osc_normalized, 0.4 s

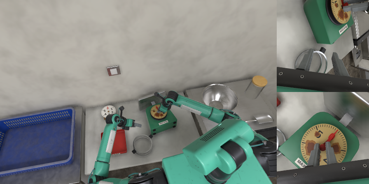R 646 16 112, 22 33 -92, 83 -56 0, 15. L 558 202 133, 0 -67 -75, -51 -64 57, 46. Base. Camera -67 244 1318, 60 -8 -79, -23 -97 -8

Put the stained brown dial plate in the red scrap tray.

[-0.002, 0.000, 0.259, 0.000, 0.000, 0.000, 0.99, 0.302, -0.170, 0.148, -0.249, 0.273, 0.260, 0.16, 0.000, 0.000, 0.000]
